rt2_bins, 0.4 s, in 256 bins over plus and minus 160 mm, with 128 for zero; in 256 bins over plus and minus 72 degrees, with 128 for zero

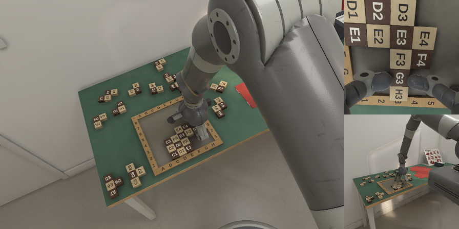R 608 90 25, 0 1 -100, 98 17 0, 21, tips 0 -26 159, 30 100 175, 0 19 161, -30 95 176. Base. Camera 199 199 775, 56 -4 -83, -25 -96 -12

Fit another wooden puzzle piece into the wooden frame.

0 128 128 127 128 128 128 223 128 121 131 128 128 128 128 138 133 128 128 128 128 128 128
